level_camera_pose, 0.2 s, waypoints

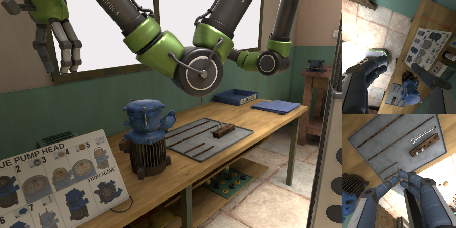R 147 290 1267, 6 100 2, 95 -6 29, 0, tips 0 -9 145, 12 8 146, -12 8 146. L -244 54 528, 0 100 1, -84 0 54, 50, tips 0 34 145, 12 -33 147, -12 -33 146. Base. Camera 592, -1 31 95, 100 4 0
R537572567506600502595494529000t500500500i500500500m500500500 L439514382500600501416500554050t500500500i500500500m500500500 B500500500

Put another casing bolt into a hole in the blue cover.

R525565557505600503588494547000t500509496i500492497m500493497
